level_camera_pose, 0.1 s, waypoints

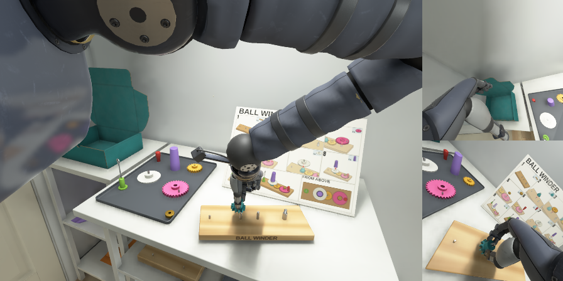R 75 387 503, -1 100 0, 23 0 97, 16, tips 15 31 124, 24 63 125, 6 62 125, -10 42 56, -22 42 51. L -323 -73 786, 0 100 0, 1 0 -100, 96, tips 15 12 123, 21 -106 124, 4 -106 125, -13 -107 122, -28 -104 102. Camera 476, 0 39 92, 100 0 0
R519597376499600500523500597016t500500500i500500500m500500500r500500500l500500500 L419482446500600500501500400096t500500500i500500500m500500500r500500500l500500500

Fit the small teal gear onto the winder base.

R520598376500600499523501597001t501512496i499494498m500493497r501499500 L419482447
